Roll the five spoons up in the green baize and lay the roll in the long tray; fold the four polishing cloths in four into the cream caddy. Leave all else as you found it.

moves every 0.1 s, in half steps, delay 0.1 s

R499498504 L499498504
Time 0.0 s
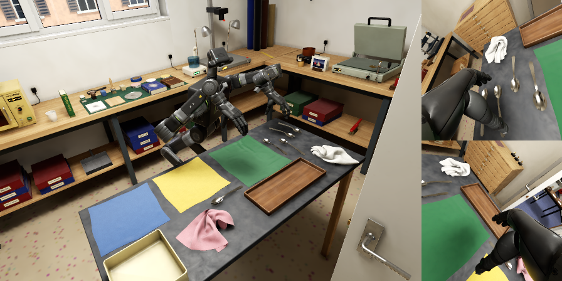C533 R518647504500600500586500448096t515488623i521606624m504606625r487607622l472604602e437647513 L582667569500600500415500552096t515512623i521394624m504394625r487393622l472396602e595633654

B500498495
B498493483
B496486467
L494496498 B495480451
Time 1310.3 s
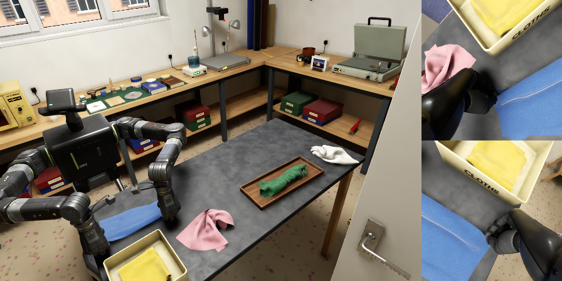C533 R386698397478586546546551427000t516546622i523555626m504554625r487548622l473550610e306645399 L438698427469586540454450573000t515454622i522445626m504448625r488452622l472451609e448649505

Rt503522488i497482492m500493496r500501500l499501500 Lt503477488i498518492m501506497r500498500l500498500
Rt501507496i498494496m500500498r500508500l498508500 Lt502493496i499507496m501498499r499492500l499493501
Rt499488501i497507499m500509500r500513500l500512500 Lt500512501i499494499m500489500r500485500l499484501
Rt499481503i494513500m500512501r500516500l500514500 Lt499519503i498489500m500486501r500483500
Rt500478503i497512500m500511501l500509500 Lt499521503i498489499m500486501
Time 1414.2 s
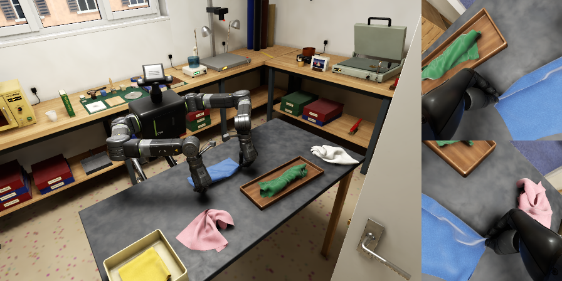C533 R477694461477590538553544428000t515539625i522550626m504551627r488547621l473549609e396639468 L525693495472590533447456573000t516457625i523446627m505453625r487453622l472451609e534644576

R509512488507500505500 L509514488505500504500
R508512490505500504500 L506512489505500504500
R505508493 L503506493
R504502495502500501500 L501500496504500501500
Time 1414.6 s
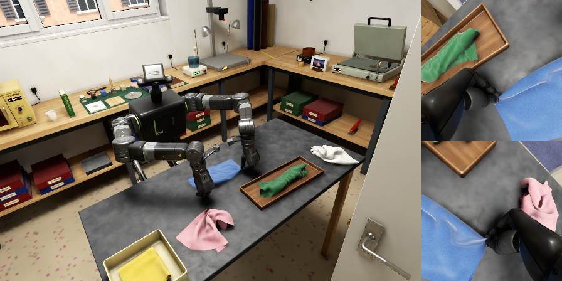C533 R479697458474587542551550430000t514540625i522550626m504551627r488547621l473549609e401642470 L527697492468587537449451571000t516456625i523446627m505453625r487453622l472451609e532646571

hold
L498502499500500500500
R497498501 L497500501
hold
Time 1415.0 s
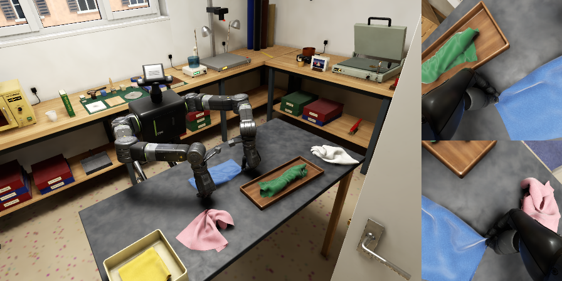C533 R480697458473586543551550430000t514540625i522550626m504551627r488547621l473549609e402642470 L527697492468587538449450570000t517456625i523446627m505453625r487453622l472451609e531646570

hold
hold
hold
hold
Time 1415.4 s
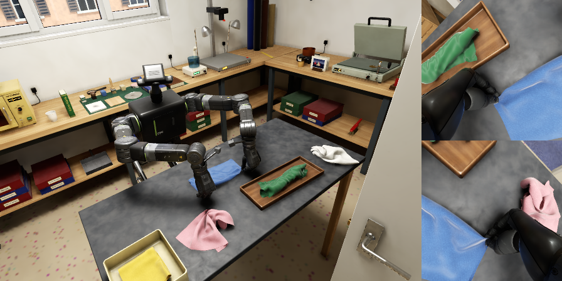C533 R480697458474587543551550430000t514540625i522550626m504551627r488547621l473549609e402642470 L527698492468587538449450570000t517456625i523446627m505453625r487453622l472451609e532646570

hold
hold
hold
hold
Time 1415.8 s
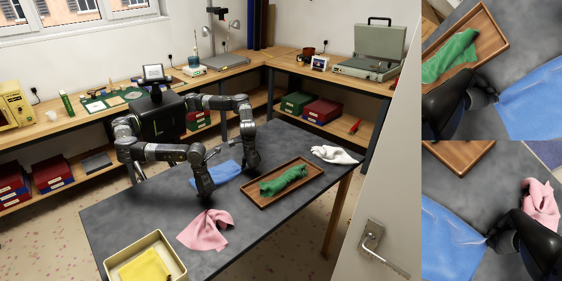C533 R480697458474587543551550430000t514540625i522550626m504551627r488547621l473549609e402642470 L527697492468587538449451570000t517456625i523446627m505453625r487453622l472451609e531646570

hold
hold
hold
hold
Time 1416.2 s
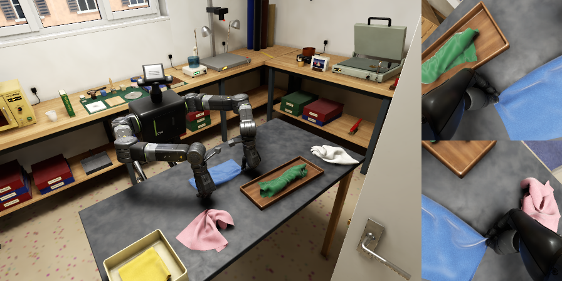C533 R480697458474587543551550430000t514540625i522550626m504551627r488547621l473549609e402642470 L527697492468587538449450570000t517456625i523446627m505453625r487453622l472451609e531646570

hold
hold
hold
hold
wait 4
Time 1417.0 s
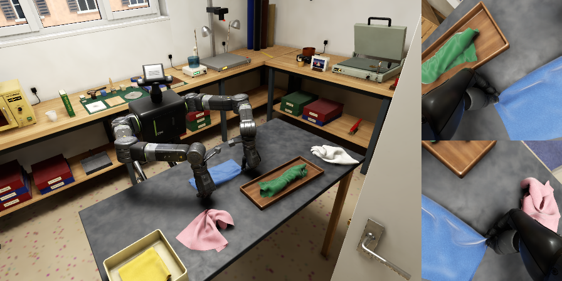C533 R480697458474587543551550430000t514540624i522550626m504551627r488547621l473549609e402642470 L527697492468587538449450570000t517456625i523446627m505453625r487453622l472451609e531646570

hold
hold
hold
hold
hold
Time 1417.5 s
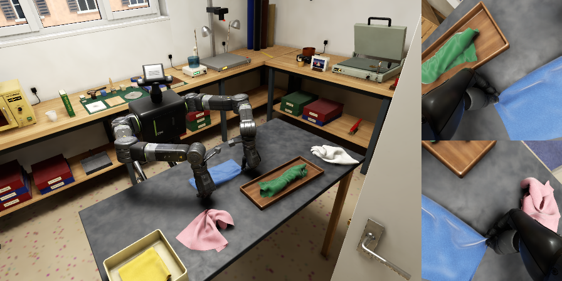C533 R480697458474587543551550430000t514540624i522550626m504551627r488547621l473549609e402642470 L527697492468587538449450570000t517456625i523446627m505453625r487453622l472451609e531646570

hold
hold
hold
hold
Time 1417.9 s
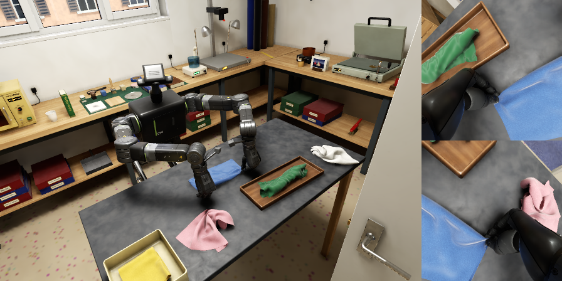C533 R480697458474587543551550430000t514540624i522550626m504551627r488547621l473549609e402642470 L527697492468587538449450570000t517456625i523446627m505453625r487453622l472451609e531646570

hold
hold
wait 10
Rt505533483i497480491m501488494r499501501l499501500 Lt502464482i496525489m500509495r500499500l500499500
Rt504519491i498492496m500498496r499508501l499506501 Lt500481491i497513494m499499498r500493500l499493501
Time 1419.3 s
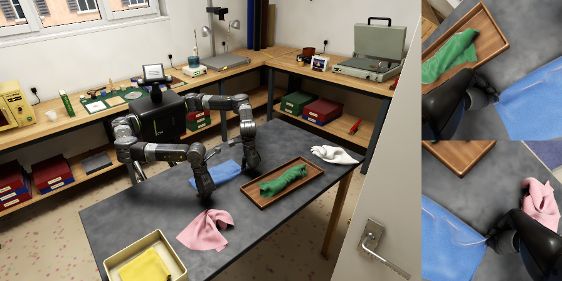C533 R480697458474587543551550430000t514540624i522550626m504551627r488547621l473549609e402642470 L527697492468587538449450570000t517456625i523446627m505453625r487453622l472451609e531646570

Rt502497498i499509499m500510498r499514501l498517501 Lt499505498i499496499m499488500r499482502l499487501
Rt501487500i500516500m500511498r500517500l500518500 Lt498518499i499490499m500482501r499481500l500481500
Rt502484500i500520500m500515499r501511500 Lt499520499i500485499m501484500r501486500
Rt501486501i500513500r501508499l501506499 Lt498518500i500489499m501485501r501494499l501492499
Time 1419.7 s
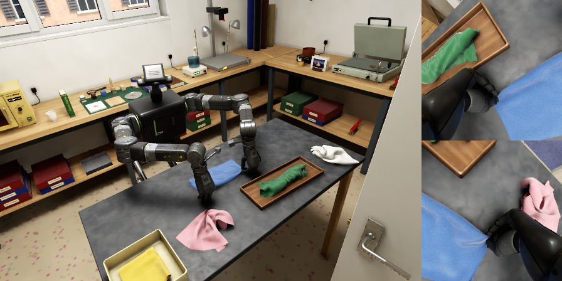C533 R480697458474587543551550430005t515538623i521557625m504558625r487559622l471563610e402642470 L527697492468587538449450570001t516459624i521442626m504444624r486438623l471439610e531646570

Rt500495501i500504500m500506501l501503499 Lt500506500i500495499m500493500r501498499l501497500
Ri500498500m500501501r500503500l500502500 Li500501500m500497501
Lt500498500
Rt500501500m500499500 Lm500501500
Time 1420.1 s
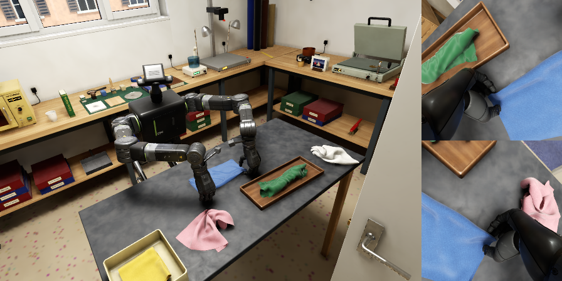C533 R480697458474587543551550430028t515525625i521569625m504569625r488567621l473569609e402642470 L527697492468587538449450570029t515475624i521431625m504431625r488432621l472430609e531646570

Lt500499500
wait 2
R498496499 L497494501
R500492500 L500490500
R501486498498500499500 L501486498498500499500
R499482497496502499500 L499482497496500499500
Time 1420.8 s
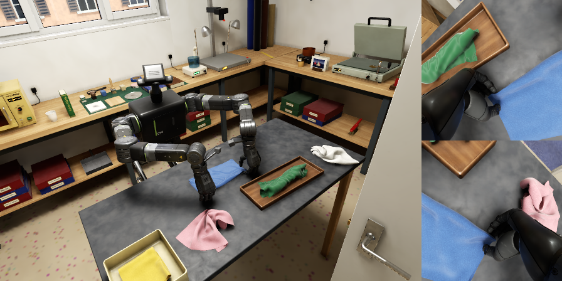C533 R480697457474587543551550430026t515526625i521567626m504568625r488568622l472570609e402642470 L527696492468587538449451570026t515474624i521432626m504432625r488432621l473430610e531646570

R496478499493504495500 L495478496493502495500
R489474502492506493500 L489474494491506495500e499484504
R476470506489510489500 L479470492488512493500
R466468511485514488500 L469466492486516492500
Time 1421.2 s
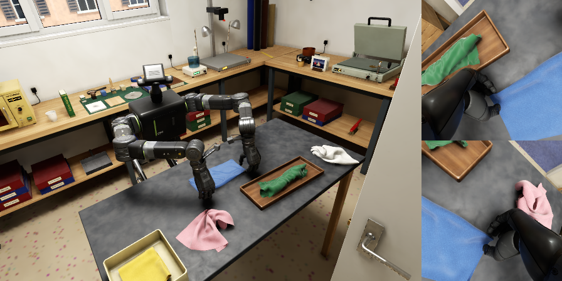C533 R479693457478589539551545427026t515526625i521567626m504568625r488568622l472570609e397639469 L527693490471589535450455574026t515474624i521432626m504432625r488432621l473430610e532643572

R456466515483518487500e431466489 L460466492482520491500
R452466520482520487500 L459466491479524492500
R451464522480522486500 L456466492478526492500
R452464520480520486500 L456466492479524494500
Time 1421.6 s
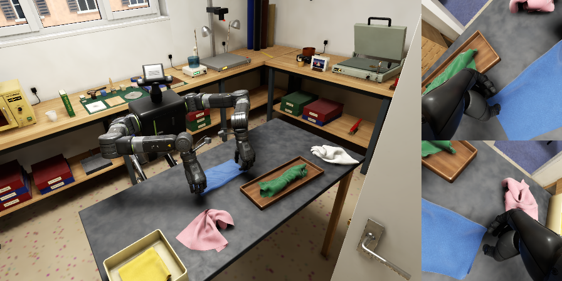C533 R471686460491595530544531416026t515526625i521567626m504568625r488568622l472570609e383632467 L520686488481595526459468586026t515474624i521432626m504432625r488432621l473430610e533641575

R452466520479520488500 L456466492478524496500
R452468520481520489500 L458466493478524496500
R459470519482518491500 L462470494480522497500
R465474514486516492500 L468474494484518498500e503494510
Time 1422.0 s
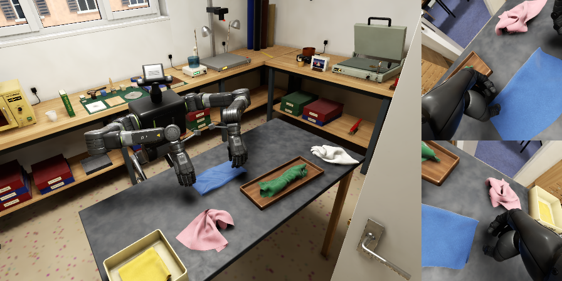C533 R464681463501598518535517408026t515526625i521567626m504568625r488568622l472570609e375629468 L512681486487598516471481594026t515474624i521432626m504432625r488432621l473430610e534640577

R477482510489510496500 L478482496489512500500
R485490507493506497500 L487488500494508500500
R494494504 L494494500
L497498501
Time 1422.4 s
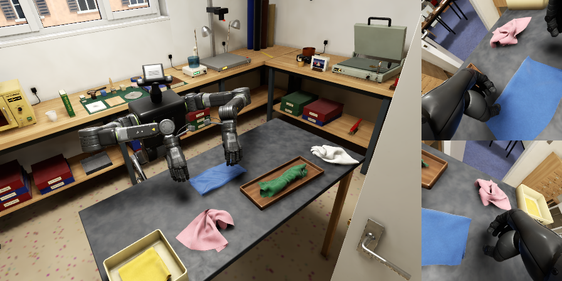C533 R459678464507599510528507404026t515526625i521567626m504568625r488568622l472570609e370626468 L508677485490599509480489597026t515474624i521432626m504432625r488432621l473430610e534639578

hold
hold
hold
B502507499
B506521499
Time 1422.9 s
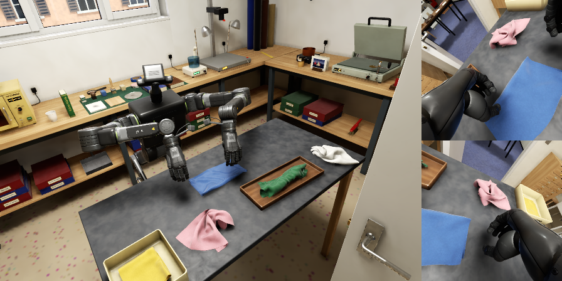C533 R459677464507599509528507404026t515526625i521567626m504568625r488568622l472570609e370626469 L508677485490599509481490598026t515474624i521432626m504432625r488432621l473430610e534640578

B509534498
B510540497
B509535498
B506520499
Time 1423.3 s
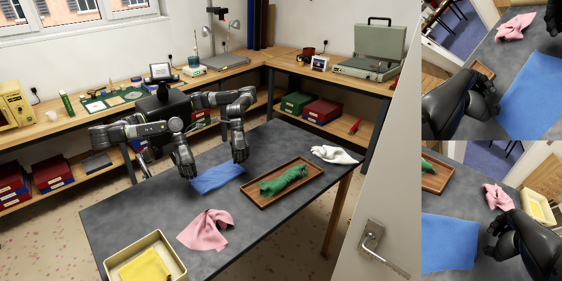C533 R470678469507599509527507404026t515526625i521567626m504568625r488568622l472570609e382626473 L519678489490599509482489598026t515474624i521432626m504432625r488432621l473430610e546640583

hold
hold
R488498498
hold
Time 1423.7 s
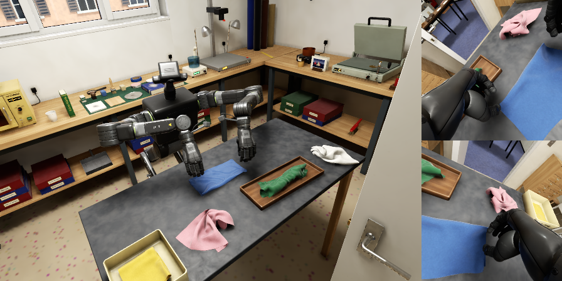C533 R474677470507599509527507404026t515526625i521567626m504568625r488568622l472570609e385626475 L523677490490599509482489598026t515474624i521432626m504432625r488432621l473430610e551639583

R510498508499500502500
hold
hold
hold
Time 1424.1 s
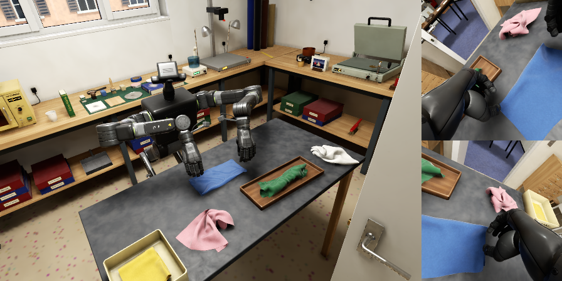C533 R475677471506599509527507404026t515526625i521567626m504568625r488568622l472570609e386626475 L524678491489599509482489598026t515474624i521432626m504432625r488432621l473430610e551640584

hold
hold
Lt500501500m500499500r500499500l500499500
R500498504500502500500t500494500i500505500m500505500r500506500l500505500 L498498499500504500500t500507500i500494499m500494500r500493500l500493500
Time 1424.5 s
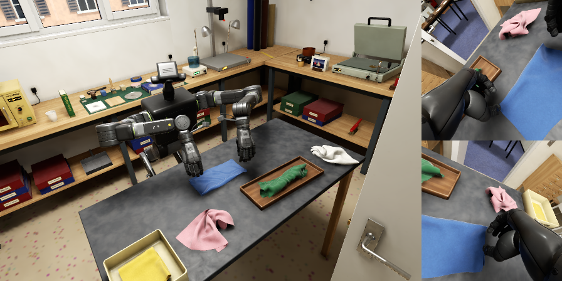C533 R474677470507599509527507404026t515526625i521567626m504568625r488568622l472570609e386626475 L523677490490599509482489598026t515474624i521432626m504432625r488432621l473430610e551640584

R500498511498504499500t500489500i500511500m500511500r500511500l500511500 L495498496497508501500t500512500i500488499m500488500r500488500l500488500
R502498518499508497500t500484500i500516500m500516500r500513500l500514500 L492498493497516501500t500516500i500483500m500484500r500486500l500485500
R502498524497510497500t500486500i500513500m500513500r500513500l500513500 L491498490495522502500r500488500l501490500
R503498531497514497500 L487498484495530502500t500508500
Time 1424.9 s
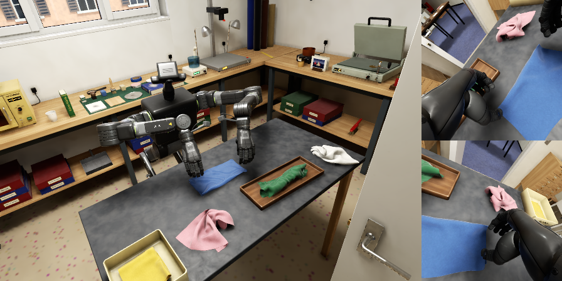C533 R475677472508599508523506403051t515514625i521580626m504580626r488579622l472582610e387626475 L523677489490599509489490599053t515487624i521419625m504419625r488419621l472416610e551640583

R506498536497516497500 L486500482494534504500l500498500
R507498539498518495500 L486498480494536504500
R506498536498518495500 L486498480494536504500
R505498538497518497500 L484498481494536504500
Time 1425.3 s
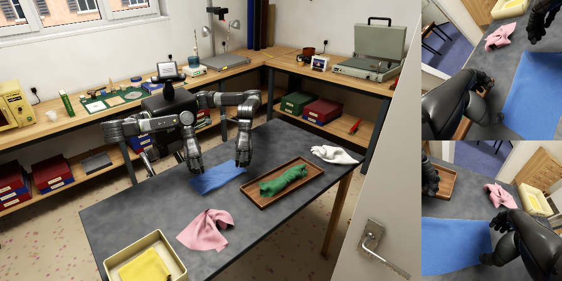C533 R476677480512599505511503401062t515508625i521585626m504585625r488586622l472588610e393623477 L520678485489599507515495599062t515492624i521415626m504415625r488414621l472412610e550645579

R505500538497516497500 L486500482494536504500
R506500536497516497500 L486498482496536505500
R506500536497518497500 L486498482496536505500
R507500533497518497500 L483500483498536506500e477510464
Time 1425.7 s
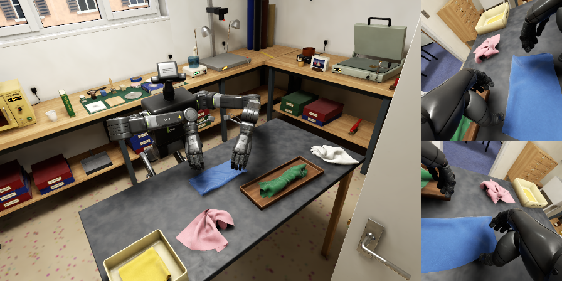C533 R478678486514599502501501400062t515508625i521585626m504585625r488586622l472588610e397621478 L517678481488599507537498593062t515492624i521415626m504415625r488414621l472413610e548648574

R508500531495520496500e539486515 L482502487498536506500
R510502525496520494500e537490514 L479504492498536506500
R513504522498522495500e541492516 L476504495500536506500
R514508518497522497500 L476506495502536507500
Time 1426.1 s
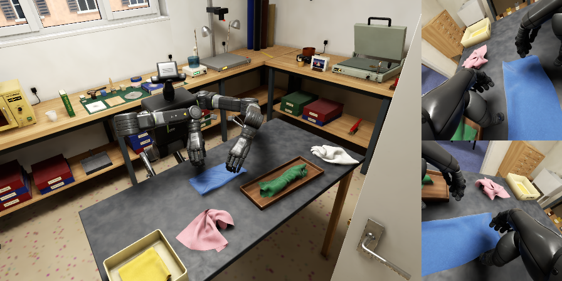C533 R480678491518598497488499401062t515508625i521585626m504585625r488586622l472588610e405619481 L514679479486599509558501581062t515492624i521415626m504415625r488414621l472413610e543650568

R514508518497522497500 L476506495502536507500
R514508518495522496500e543488523 L475508497502536505500
R514508518496524494500e542478531 L475508497500536504500
R513510516495526496500e543484529 L475512499500536504500
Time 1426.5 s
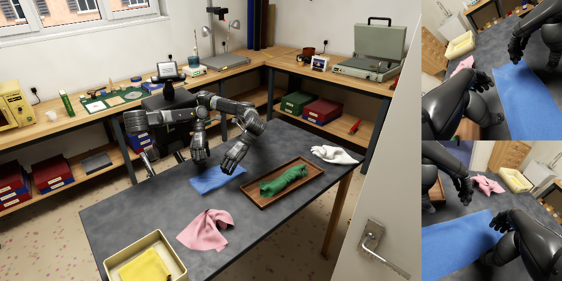C533 R483680494519598491472497404062t515508625i521585626m504585625r488586622l472588610e414618484 L509680478484598514576503564062t515492624i521415626m504415625r488414621l472413610e537652560

R513518516497526497500e547500524 L476518502501538503500
R515522512498526499500 L476522502501538503500
R515526510498526499500 L476526502501536503500
R512526509498524499500 L478526502502530501500
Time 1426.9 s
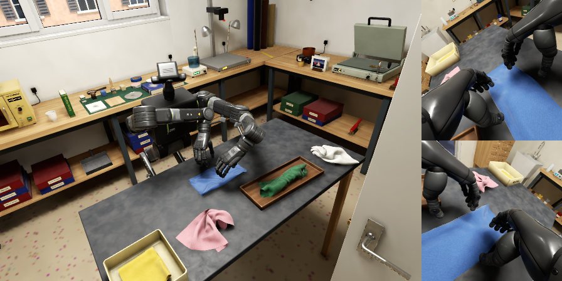C533 R486684496519597486455496411062t515508625i521585626m504585625r488586622l472588610e422616489 L505684478486597519590505543062t515492624i521415626m504415625r488414621l472413610e528653552

R508528507498520499500 L482528504502526501500
R504528506498514499500 L488528504502518501500e460498476
R502530505498508499500 L492530503500510500500e478502485
R501530503 L497528503500504500500e491508495
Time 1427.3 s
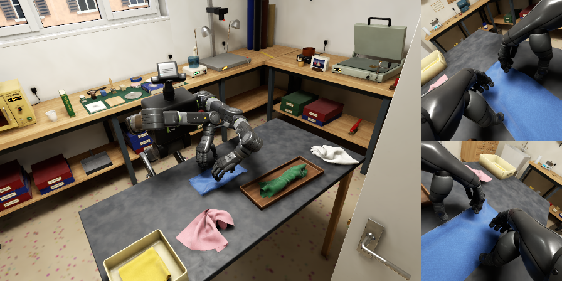C533 R488691497517597482444495417062t515508625i521585626m504585625r488586622l472588610e430621491 L502691478488597522596505528062t515492624i521415626m504415625r488414621l472413610e518653545

R501530503500502500500 L496530505500502500500e496516499
R500528500 L497528503e497518501
R500522500 L499522504
R497516501 L499516504
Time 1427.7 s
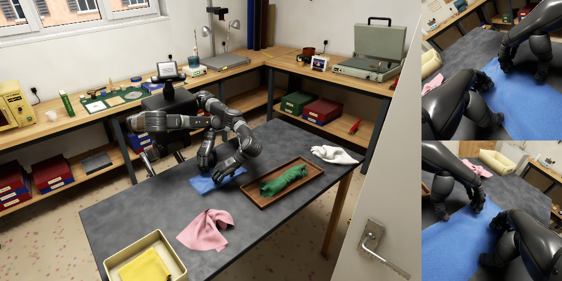C533 R488696497517597482443495418062t515508625i521585626m504585625r488586622l472588610e432623491 L502696478488597522596505527062t515492624i521415626m504415625r488414621l472413610e518656545

R499508502 L499508504
R499502502
L499500504
hold
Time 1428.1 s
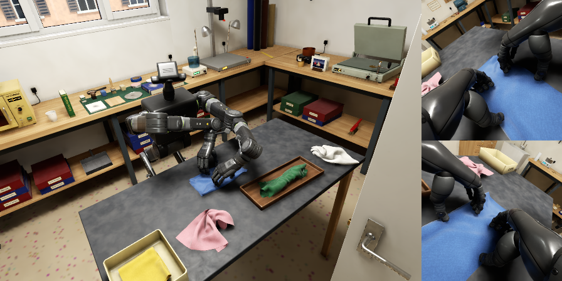C533 R488698497517597482443495418062t515508625i521585626m504585625r488586622l472588610e433625491 L502698478489597522596505527062t515492624i521415626m504415625r488414621l472413610e519657546

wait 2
R499500502
R500502500 L499502504
R500504500 L496504505
R500504500 L496506505
R500504500 L496504505
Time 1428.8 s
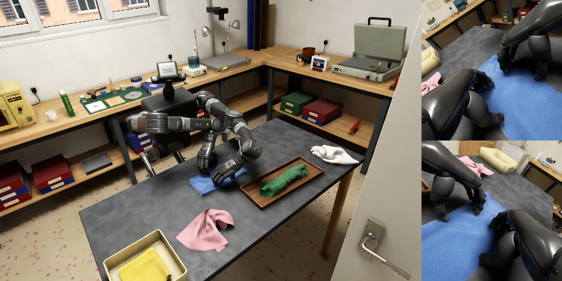C533 R488699497517597482443495418062t515508625i521585626m504585625r488586622l472588610e433625491 L502699478489597522596505527062t515492624i521415626m504415625r488414621l472413610e520658546

L499502504
hold
hold
Rt500501500
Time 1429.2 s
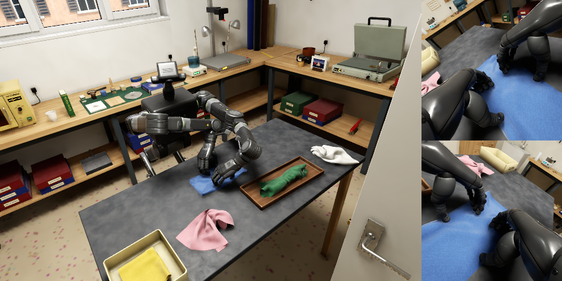C533 R488700497517597482443495418062t515508625i521585626m504585625r488586622l472588610e433626491 L501700478489597522596505527062t515492624i521415626m504415625r488414621l472413610e520658546

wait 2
R499502502 L499502504t500500501
Rt500501499m500501500 L499504504
R500504500
L499506504
Lt501499500i500501500m500501500r500502500
Lt501493500i500504500m500502500r500506500l500505499
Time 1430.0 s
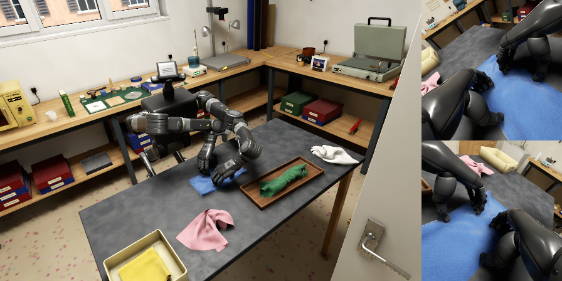C533 R488700497517597482443495418061t515509624i521585626m504585625r488586622l472588610e433626491 L501699478489597522596505527062t514492625i521415626m504415625r488415621l472413610e520658546

Lt501486499i500508500m500504500
Rt500500501 Lt501482498i499509499m500505499l500505499
Rr499500499 Lt500488498m500505499r500505500l500504500
Rt500504501i500499500m500498501r500498500 Lt500491498i500506499m500507499r500508500l500507500
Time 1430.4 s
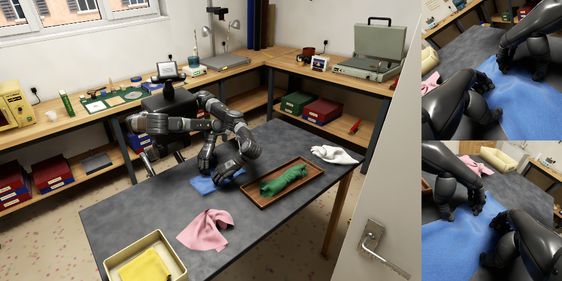C533 R488700497517597482443495418061t515509624i521585626m504585625r488586622l472588610e433626491 L501700478489597522596505527040t516477623i521424625m504420624r488420621l473419609e520659546

Rt500509500i500493500m500492500r500492500l500494500 Lt501484496i500511498m500510499r500509500l500508500
Rt500512500i500489500m500488500r500488500l500490500 Lt502473491i500517496m500513498r500508500l500507500
Rt500511500i500488500m500488500r500488500l500490499 L499506504t502474491i500516496m500511498r500507500l500505500
Rt500510500m500489500r500489500l500491499 Lt502482493i500513497m500510498r499508500l500506500
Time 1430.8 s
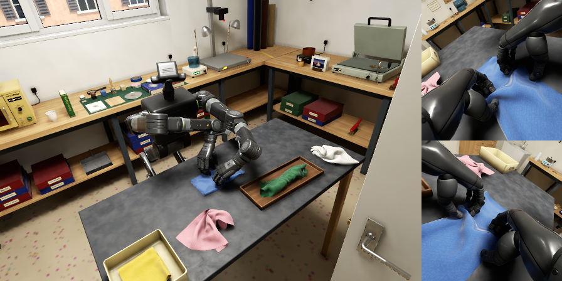C533 R488700496517597482443495418042t515519625i521575626m504576625r488576622l473578610e433626490 L501700478488597521596506526003t517454617i521439622m504433623r488428621l472428609e520659546

R499506504t500503500i500494500m500495500r500495500l500497500 Lt501492498i500509499m500507500r499509501l500507500
R499506504t500503500i500496500m500495500r500495500l500495500 Lt500496500i500508499r500506500l500507500
Rt500503499i500496499m499498500r500495500l500494500 Lt499501502i500505500m500504501r500502500l500506500
Rt501518495i499490497m499494498r500493500l500492500 Lt499505503i500503500r500502499l500505500
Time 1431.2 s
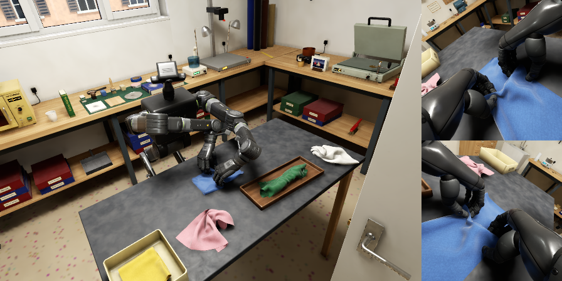C533 R488700496517597481443494418032t515523625i521569626m505571625r488571622l473573609e433626491 L501700479488597521596506526001t517454618i521439624m504438623r488433621l472435609e520659546

Rt502530490i499484495m500491497l500494500 Lt498507503m500502501r499501500l500504500
Rr499495500 Lt499506503i500501501r499500500l500504500
R499506504t501513495i500492498m500494499r499495500l500497500 L503508503t499506502i500499501r499499501
Rt500501501i500497500m500498501r499494500l500496500 Lt499505502
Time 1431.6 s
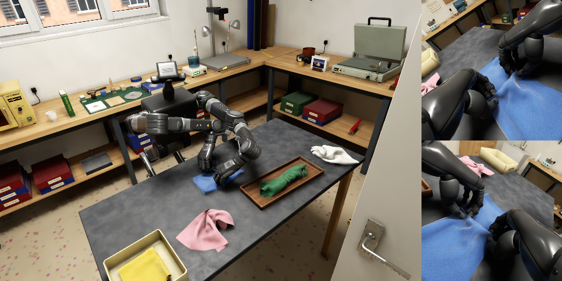C533 R488700496517597481444494418002t516544619i520559623m505563623r488566622l473566609e433626491 L501700479488597521596506526006t516462622i521441624m504440624r488433621l472440609e520659546

Rt500496502i500498500r500498500l500496500 L504506501l500502500
R500508504t499494503i500499501l500496500 Lt500503501
Rt499494502m500499501r500499500l500496500
Rt499495502i500501501m500500501r499500500 L501508503
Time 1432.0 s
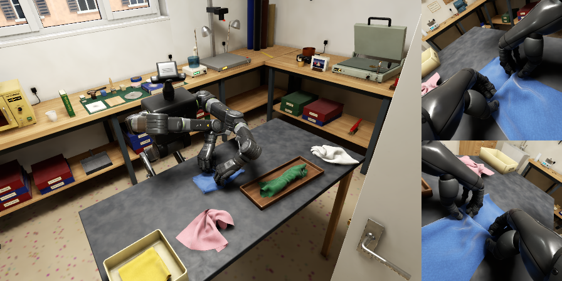C533 R488700496517597482444494418006t516539622i521558624m505562624r488564621l473561609e433626491 L501700479488597521596506526011t515465623i521440625m504439625r488433621l472442609e520659546

R499506504t500496502 Lt500502500i500499500
Rt500496502
Rt500497501r500501500l500499500 Lm500500501
L504506501t500501501
hold
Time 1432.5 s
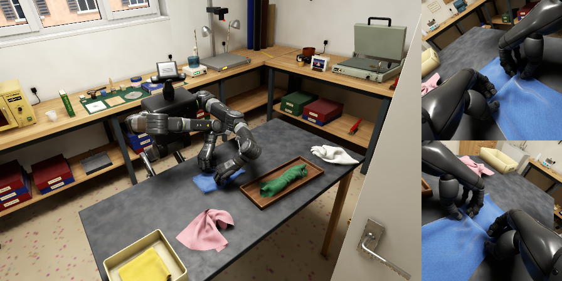C533 R488700496517597482444494418011t515534624i521559624m505562624r488564621l473559609e433626490 L501700479488597521596506526012t515467623i521439625m504439625r488433621l472443609e520659547

Ri500501501r499501501
Rt500498500 Lt500501500
L501508503m500501500
hold
hold
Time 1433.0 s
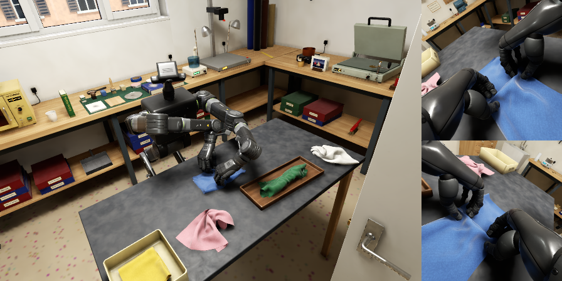C533 R488700496517597482443494418014t515533624i521560625m505562624r488565621l473558609e433626490 L501700479488597521596506526013t515468624i521439625m504439625r488432621l472443609e520659546

R499504504 L502504501
R498502506 L504502501
R497498507 L504500500503498497500
R495496507503500499500 L504498501
L502498501
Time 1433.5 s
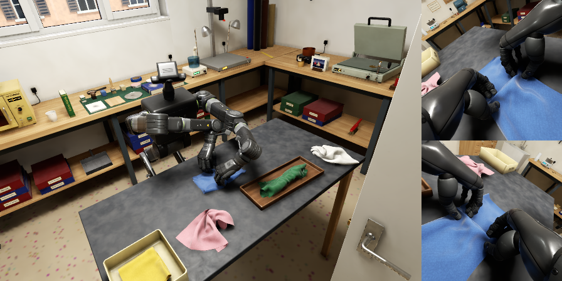C533 R488700497517597482444494418014t515532624i521560625m505562625r488566622l473558609e433626490 L502699478488597522596505527014t515468624i521439625m504439625r488432622l472443609e519658546

Rr500499500 L499498502
hold
hold
R499498502
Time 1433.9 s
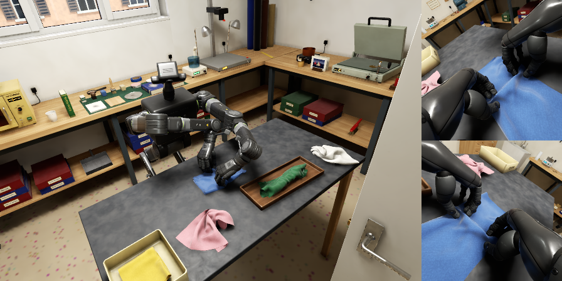C533 R488699497517597483443495418014t515532624i521560625m505562625r487565622l473558609e433626490 L502699478489597523596505527013t515468624i521439625m504440625r488432622l472443609e519658546

Rr500499500
L499500504e499494502
hold
hold
Rr500499500 L499500504
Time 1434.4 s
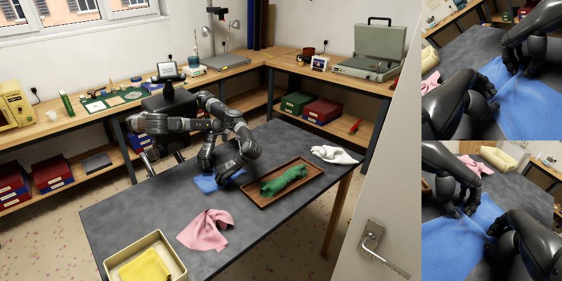C533 R488699497517597483443495418014t515532624i521560625m505562625r487564622l473558609e433626490 L502699478489597523596504527013t515468624i521439625m504440625r487432622l472443609e519657546

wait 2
Rt500507499i500496499m500498500r500498499 Lt500492498i500504499m500502499r500501500
R499500502t502518494i500490496m500495498r500497499 Lt502481494i499510497m500505498r500503499
Rt503529488i500484494m500492497r500496499 Lt503471487i499515494m500508496r500504499
R500502500t503527487i499485494m500492497l500499500 Lt503474487i499514495m500508497r500504499
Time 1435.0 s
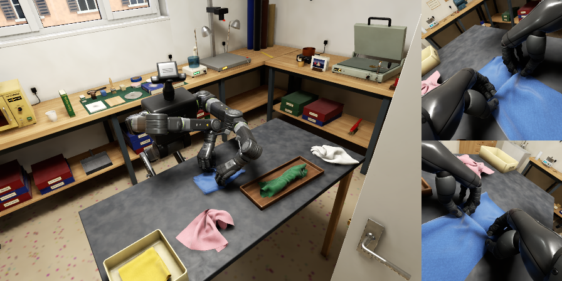C533 R488699497517597483443495418003t516540622i521556624m505559624r487561621l473558609e433626490 L502699478489597523596505527001t516459622i521444624m504442624r488434621l472443609e519657546

Rr500497499 L499500504t503476488l500501500
R499502502m500492498l500498500 Li499514495r500503500
R499502502t503525487i500484493m500492497r500498500l500498500 Lt503476487i499515494m501508497l500502500
Rt503526487i500483493m500492497l500498500 Lt503475487i499516493
